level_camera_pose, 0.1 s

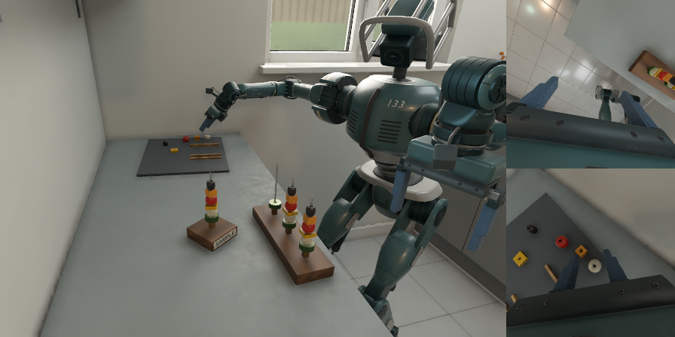R -197 439 1364, -57 80 21, 34 0 94, 44. L 285 276 417, 0 100 0, -59 0 80, 110. Base. Camera 508, 1 42 91, 100 -3 0
R451610591443580521534500594044 L571569354500600500441500580110 B500500500

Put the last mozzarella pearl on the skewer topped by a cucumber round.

R451611591443579521534500594044
